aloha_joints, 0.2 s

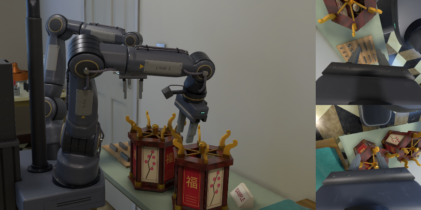R joints -64 -16 -80 93 -19 89 -15, 321 -408 293, 0 29 -96, 1 96 29, 48. L joints -37 15 0 95 -16 82 108, 364 57 320, 1 -1 -100, -92 39 -1, 50. Torso joints 447. Base. Camera -312 -1381 642, 47 85 -22, 88 -48 2
[-0.651, 0.259, 0.003, 1.663, -0.278, 1.432, 1.891, 0.46, -1.115, -0.285, -1.394, 1.615, -0.329, 1.560, -0.264, 0.44, 0.447, 0.000, 0.000, 0.000]

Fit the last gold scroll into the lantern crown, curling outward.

[-0.605, 0.122, 0.003, 1.753, -0.291, 1.478, 1.688, 0.46, -1.118, -0.285, -1.397, 1.615, -0.330, 1.559, -0.264, 0.44, 0.447, 0.000, 0.000, 0.000]
